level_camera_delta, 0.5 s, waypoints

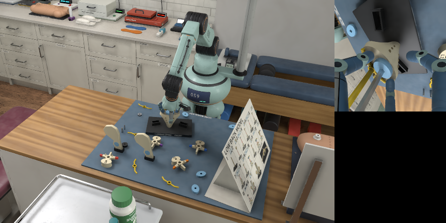R 45 931 1322, -1 92 38, -84 19 -50, 64, tips 0 -40 147, 34 20 146, -35 20 147. Base. Camera 1054, 2 57 82, 100 -3 0

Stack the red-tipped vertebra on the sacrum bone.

R499462485500500500499i499499500m500500500 B500500500
